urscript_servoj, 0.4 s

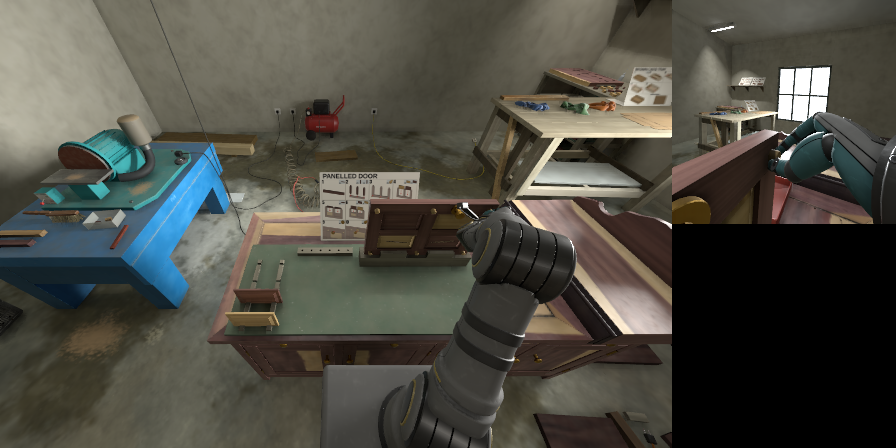R joints 27 30 -1 106 38 -38 19, 568 -330 310, 77 -27 -58, 1 -91 42, 3, tips 13 27 104, 13 48 105, 5 38 53. Torso joints 582. Base. Head 0 45. Camera 22 158 806, 71 0 -71, 0 -100 0
servoj([0.4777, 0.5175, -0.0093, 1.8425, 0.6612, -0.6701, 0.3353])
rq_move(245)
set_thumb([0.013, 0.027, 0.104])
set_index([0.013, 0.048, 0.105])
set_middle([0.005, 0.038, 0.053])
set_torso([0.582])
set_base([0.000, 0.000, 0.0000])
set_head([0.0009, 0.7860])

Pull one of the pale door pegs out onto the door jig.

servoj([0.4946, 0.4831, -0.0091, 1.9022, 0.6184, -0.6831, 0.3756])
rq_move(255)
set_thumb([0.016, 0.055, 0.092])
set_index([0.019, 0.021, 0.090])
set_base([0.000, 0.000, 0.0004])
